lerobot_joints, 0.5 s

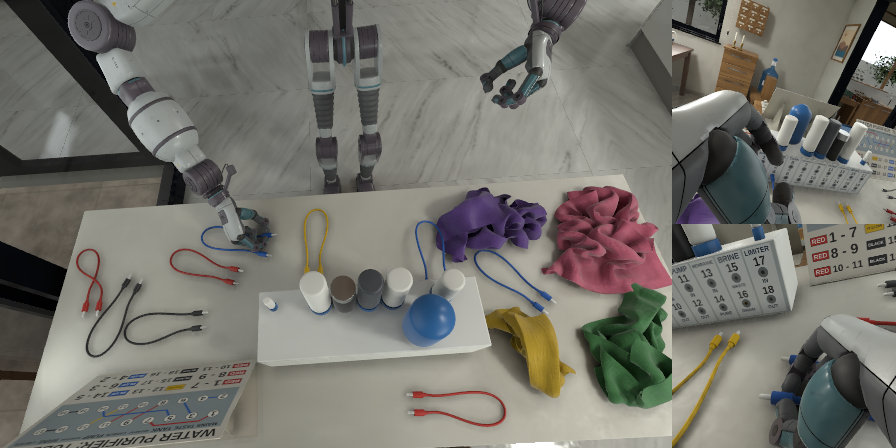R joints 48 66 -77 97 43 -3 79, 608 -283 1, 9 70 -71, 99 -12 0, 0, tips 25 44 133, 27 72 135, 9 55 80. L joints -25 57 33 138 80 -35 46, 469 298 358, 25 -79 -56, -97 -17 -18, 12, tips 24 -36 133, 26 -81 135, 9 -55 93. Torso joints 553. Base. Camera 1049 -53 970, -43 -2 -90, 6 100 -5
{"right_j1.pos": 48.0, "right_j2.pos": 66.0, "right_j3.pos": -77.5, "right_j4.pos": 97.4, "right_j5.pos": 42.9, "right_j6.pos": -2.7, "right_j7.pos": 78.8, "right_grip.pos": 0, "right_thumb_x.pos": 25.0, "right_thumb_y.pos": 43.9, "right_thumb_z.pos": 132.6, "right_index_x.pos": 27.0, "right_index_y.pos": 71.9, "right_index_z.pos": 134.8, "right_middle_x.pos": 8.7, "right_middle_y.pos": 55.0, "right_middle_z.pos": 80.3, "left_j1.pos": -25.1, "left_j2.pos": 57.4, "left_j3.pos": 32.7, "left_j4.pos": 137.6, "left_j5.pos": 79.9, "left_j6.pos": -34.9, "left_j7.pos": 45.5, "left_grip.pos": 10, "left_thumb_x.pos": 24.0, "left_thumb_y.pos": -35.7, "left_thumb_z.pos": 133.2, "left_index_x.pos": 25.8, "left_index_y.pos": -80.8, "left_index_z.pos": 135.3, "left_middle_x.pos": 8.8, "left_middle_y.pos": -54.7, "left_middle_z.pos": 92.5, "t1.pos": 552.9, "forward.pos": 0.0, "left.pos": 0.0, "turn_left.pos": 0.0}

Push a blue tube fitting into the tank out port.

{"right_j1.pos": 48.9, "right_j2.pos": 67.5, "right_j3.pos": -77.4, "right_j4.pos": 99.7, "right_j5.pos": 43.6, "right_j6.pos": -4.0, "right_j7.pos": 79.1, "right_grip.pos": 0, "right_thumb_x.pos": 26.8, "right_thumb_y.pos": 61.9, "right_thumb_z.pos": 122.6, "right_index_x.pos": 30.7, "right_index_y.pos": 53.2, "right_index_z.pos": 123.6, "right_middle_x.pos": 8.7, "right_middle_y.pos": 55.4, "right_middle_z.pos": 79.3, "left_j1.pos": -25.2, "left_j2.pos": 57.4, "left_j3.pos": 32.7, "left_j4.pos": 137.6, "left_j5.pos": 80.0, "left_j6.pos": -34.9, "left_j7.pos": 45.4, "left_grip.pos": 10, "left_thumb_x.pos": 23.3, "left_thumb_y.pos": -36.1, "left_thumb_z.pos": 133.5, "left_index_x.pos": 25.5, "left_index_y.pos": -80.5, "left_index_z.pos": 135.2, "left_middle_x.pos": 8.8, "left_middle_y.pos": -54.7, "left_middle_z.pos": 92.6, "t1.pos": 552.8, "forward.pos": 0.0, "left.pos": 0.0, "turn_left.pos": 0.0}
